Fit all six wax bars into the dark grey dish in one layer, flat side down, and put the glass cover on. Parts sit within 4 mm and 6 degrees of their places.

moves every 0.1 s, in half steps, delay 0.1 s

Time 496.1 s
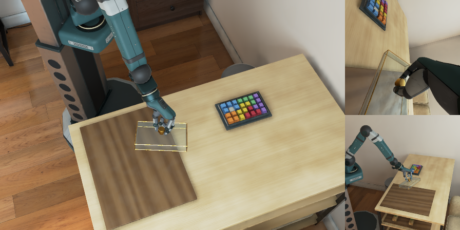C559 R489811428481589460591500458010t516529624i516564625m506544563e441691502

R591498544504486498500
R591496544504486498500
R591498546504486498500t499515496m500501500
R591498546504486498500
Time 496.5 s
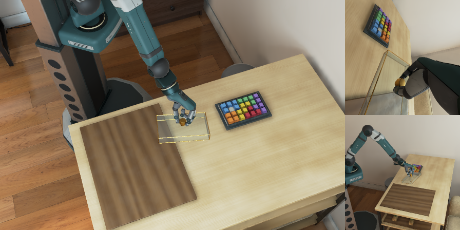C559 R509811437486591461595501468010t516529624i516564625m506544563e448693505

R591498546504486498500
R591496546504488498500
R591496546504488498500
R591498546504488498500
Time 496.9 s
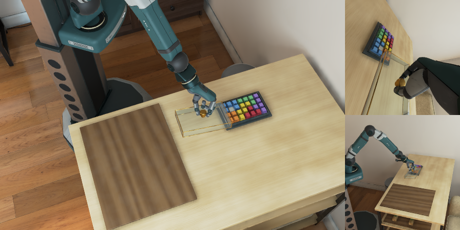C559 R528811446491592463598501478010t515529624i516564625m506545563e456696507

R591498544504490498500
R589496544504490498500
R589496544504490498500
R589496546504490498500
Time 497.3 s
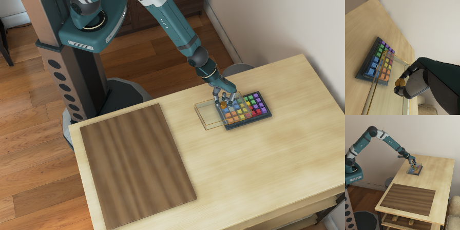C559 R548811455495594465599500486010t515529624i516564625m506545563e465701510

R587498544504492498500
R577506538504494500500
R561516531504494500500
R538524521
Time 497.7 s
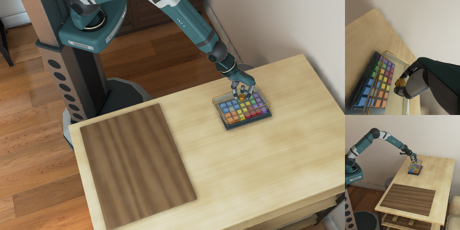C559 R565812464497595468600501492010t515529624i516564625m506545563e473708512

R516524510
R504514504
Rt502515495
hold
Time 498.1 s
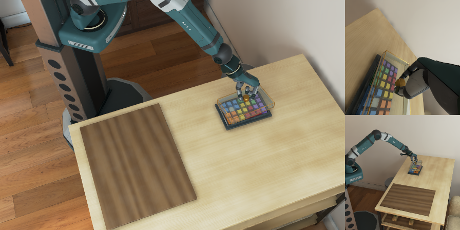C559 R569817465497595469600500493010t515529624i516564625m506545563e477714512

hold
hold
hold
hold
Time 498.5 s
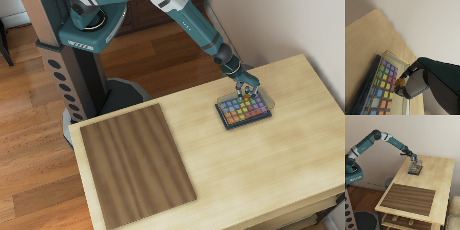C559 R569817465498595469600500493010t515529624i516564625m506545563e477713512

R498496500
hold
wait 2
R500500500502502500500
R498502500504504500500
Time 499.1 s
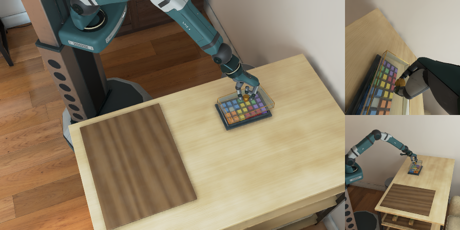C559 R569817465498595469600500493010t515529624i516564625m506545563e477713512

R498506502504506498500
R498506502506506498500
R498504502504506500500
R498502500504504500500
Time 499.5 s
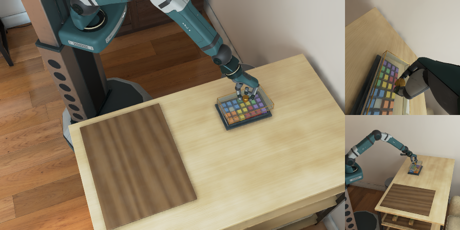C559 R569818466497596472599500489010t515529624i516564625m506545563e478714512

hold
R500498502
R500498502
hold
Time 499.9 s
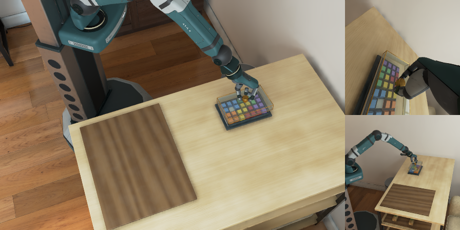C559 R569819466496596474599500487010t515529624i516564625m506545563e478714512

hold
R500500500
R498502502
R498506502
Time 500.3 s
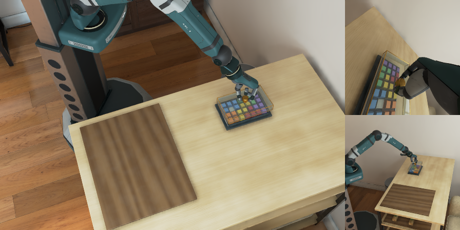C559 R569820466496596474599500487010t515529624i516564625m506545563e478715512

R500506500
R500508500
R500508500
R498508500
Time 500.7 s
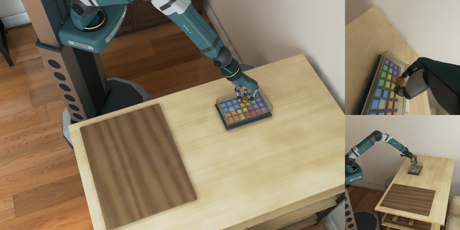C559 R568822466496596474599500487010t515529624i516564625m506545563e479716511

R500508500
R500510500
R500508500
R500506498
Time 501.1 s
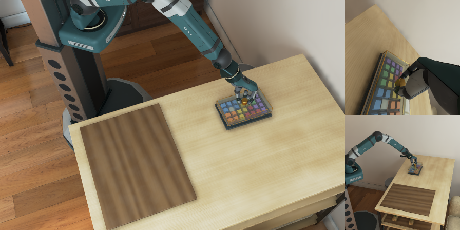C559 R568824466496596474599500487010t515529624i516564625m506545563e479717511

R502506496
R502506496
R500506496
R500504498500500498500
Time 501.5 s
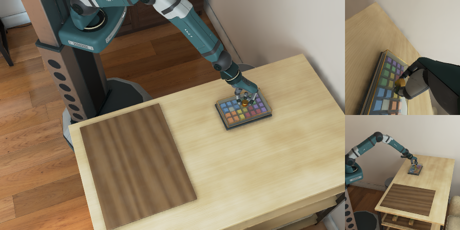C559 R569826465496596474599500487010t515530624i516564625m506545563e480719510

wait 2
R500502500500500500500t502511497i501489497
Rt500504499i500496499
Rt500499500i500501500
Rt500497500i500503500
Rt500495500i500505500
Rt500493500i500507500m500499505
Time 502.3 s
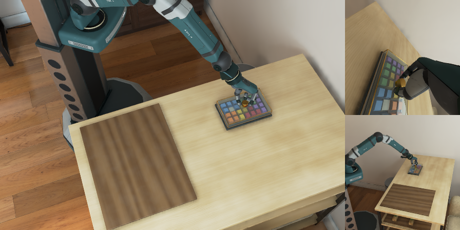C559 R569827465497596474599500487013t515528624i516566625m506545563e480719510

Ri500507500m500500506
Ri500507500m500500506
R500498498m500500506
R500484498m500499505
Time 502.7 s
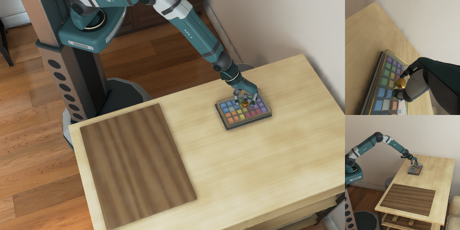C559 R569827465497596474599500487022t515521624i516573625m506545568e480719510

R500464500t501503500i500499500m500499504
R496440502502502500500t501509499i500492499m500499500
R488420504504506500500t501491500i500506500m500500501
R462410515514516498500t500486501i500511501m500500501
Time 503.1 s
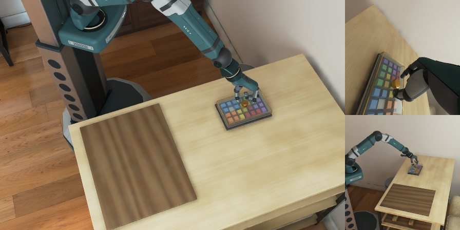C559 R569819465497596474599500486020t515524624i516573625m506544573e478715511

R437412527522530496500t500484501
R423434534526536493500
R421458534526536491500
R435480527522530494500
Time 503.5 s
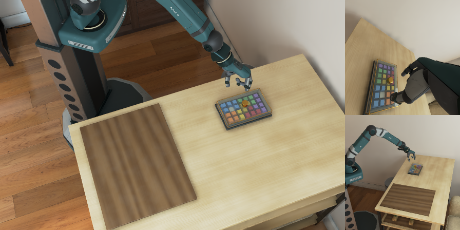C559 R557802471497599488595499468038t515510625i515584626m506543574e466699516

R452492519516522496500
R474500509508512498500
hold
hold
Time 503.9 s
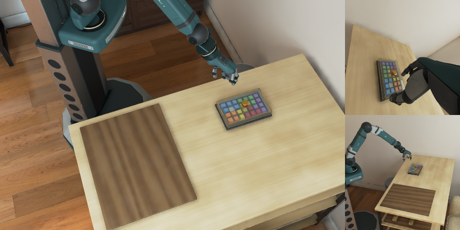C559 R546799476501600499588499452040t515509625i516584626m506543574e458692520

R500500500
hold
hold
hold
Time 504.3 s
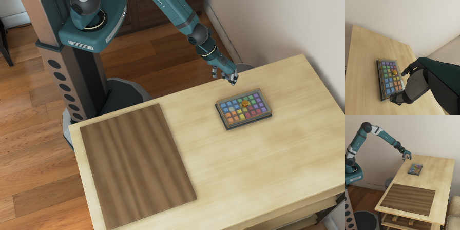C559 R546799476501600500588499452040t515509625i516584626m506543574e458692520

hold
hold
hold
hold
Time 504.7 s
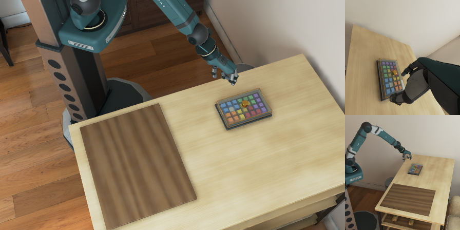C559 R546799476500600500588499452040t515509625i516584626m506543574e458692520

done
